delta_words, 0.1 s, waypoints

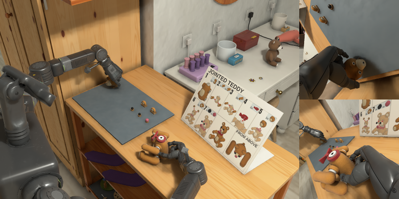R 57 987 937, -81 40 43, 46 -4 89, 28, tips 21 18 124, 15 77 126, 7 45 63, -10 43 55, -22 42 51. L -210 961 1455, -6 75 66, -71 -50 50, 56, tips 15 2 125, 15 -96 126, 7 -43 74, -10 -40 66, -22 -39 59. Base. Camera 1028, 0 61 80, 100 1 0

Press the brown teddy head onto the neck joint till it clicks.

R down 1 tipaway 0 close 14t500519496i501483497m500500500r500499501l500500500 L right 0 tipnear 1 tipleft 1 close 11t500490500i500509500m500500499r500500499l500500500 B500500500
